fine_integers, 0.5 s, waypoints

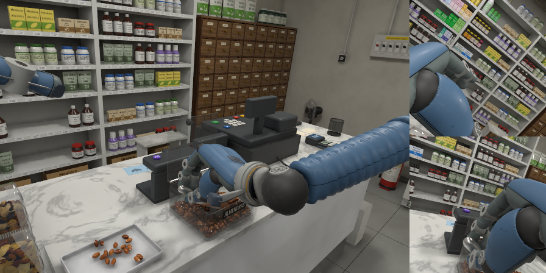R 776 -279 137, 59 6 -80, 76 -38 53, 13, tips 26 55 198, 41 95 200, 11 91 199, -19 69 90. L 714 102 480, 45 -86 -25, -89 -41 -20, 154, tips 26 17 196, 37 -167 199, 7 -168 200, -22 -169 194. Camera 282 133 523, 69 -63 -34, -66 -75 7
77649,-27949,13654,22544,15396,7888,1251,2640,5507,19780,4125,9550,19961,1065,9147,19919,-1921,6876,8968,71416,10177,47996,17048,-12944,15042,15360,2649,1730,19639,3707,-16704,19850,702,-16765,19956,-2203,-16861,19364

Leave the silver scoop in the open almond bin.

77664,-28039,12313,21999,15432,7126,0,3144,8106,18881,3857,7763,19315,1041,8536,19712,-1925,6879,8960,71426,10161,47990,17031,-12947,15051,15360,2643,1729,19639,3709,-16704,19850,700,-16765,19956,-2208,-16861,19364
